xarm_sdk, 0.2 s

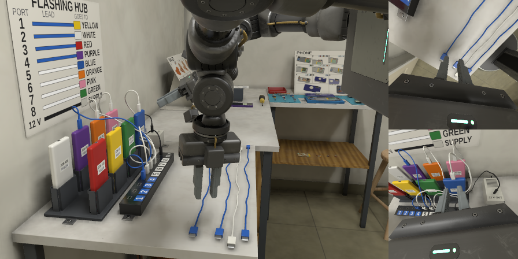R 627 -212 190, 87 11 -49, 14 -99 4, 19. L 466 145 82, 7 -10 -99, -94 -34 -3, 22. Base. Camera 416 777 394, 11 -95 -28, -99 -11 0
right.set_servo_cartesian([626.7, -212.4, 190.4, 175.3, -60.9, 12.4])
right.set_gripper_position(149)
left.set_servo_cartesian([466.1, 144.5, 82.0, -178.1, -7.1, -70.5])
left.set_gripper_position(167)
base.move(0.0, 0.0, 0.0)

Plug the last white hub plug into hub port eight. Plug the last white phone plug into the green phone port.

right.set_servo_cartesian([608.2, -220.0, 183.1, 173.6, -57.4, 24.1])
left.set_servo_cartesian([451.4, 155.5, 74.8, -177.1, 1.4, -76.2])
